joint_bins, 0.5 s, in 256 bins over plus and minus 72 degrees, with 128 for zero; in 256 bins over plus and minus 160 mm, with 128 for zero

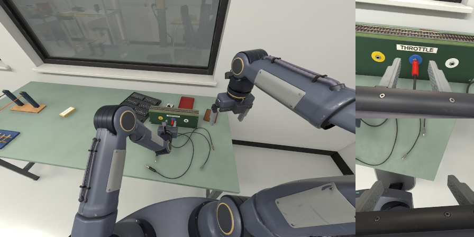R joints 9 -2 17 98 -19 87 9, 357 -268 1167, 0 0 -100, 0 -100 0, 110. L joints -26 67 -2 102 14 -59 159, 600 -73 917, 92 -31 -26, -32 -95 0, 46. Torso joints 537. Camera 51 -16 1551, 67 -12 -73, -18 -98 0

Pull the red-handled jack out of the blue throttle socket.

128 128 128 128 128 128 128 255 133 132 132 123 126 127 124 65 127
